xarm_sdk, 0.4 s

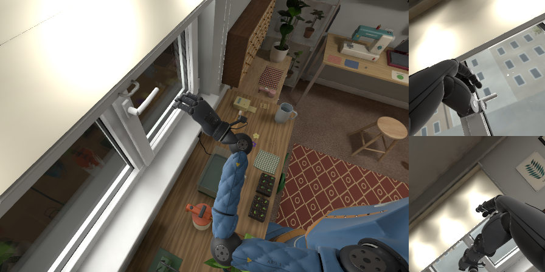R 383 -99 1861, -13 99 0, 94 12 31, 96, tips 17 -13 122, 29 106 124, 6 107 125, -18 107 121. L 604 491 1601, 79 49 -37, -22 -33 -92, 28, tips 17 -24 124, 25 -69 125, 6 -69 125, -15 -69 121. Camera 182 591 2075, 51 -21 -84, -35 -94 2
right.set_servo_cartesian([383.5, -99.0, 1860.8, 89.8, -71.8, -172.6])
right.set_gripper_position(850)
right.move_thumb(16.8, -12.7, 121.9)
right.move_index(29.1, 105.9, 123.5)
right.move_middle(5.6, 107.0, 124.6)
right.move_ring(-18.0, 106.8, 121.1)
left.set_servo_cartesian([604.2, 491.0, 1600.7, -111.9, -8.9, -54.5])
left.set_gripper_position(248)
left.move_thumb(16.5, -24.4, 123.8)
left.move_index(25.5, -68.7, 124.7)
left.move_middle(5.6, -69.1, 124.9)
left.move_ring(-14.6, -69.4, 121.1)

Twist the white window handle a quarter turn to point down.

right.set_servo_cartesian([384.0, -99.1, 1860.6, 89.7, -71.7, -172.5])
left.set_servo_cartesian([652.5, 513.6, 1591.2, -102.1, -1.4, -46.8])
left.set_gripper_position(250)
left.move_thumb(16.6, -24.1, 123.9)
left.move_index(25.2, -68.9, 124.7)
left.move_middle(5.6, -69.2, 125.0)
left.move_ring(-15.0, -69.6, 121.1)
